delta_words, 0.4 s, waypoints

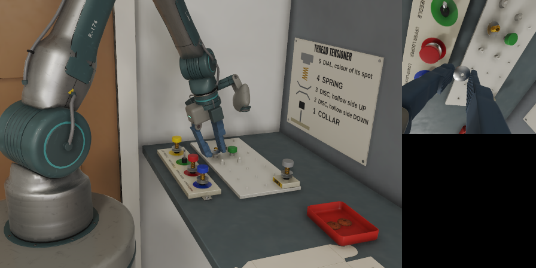R 62 431 1107, 26 96 12, 86 -29 43, 29. Base. Camera 517, 1 33 94, 100 -2 0

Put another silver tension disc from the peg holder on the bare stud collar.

R left 69 up 5 away 51 ccw 7 close 2 B500500500
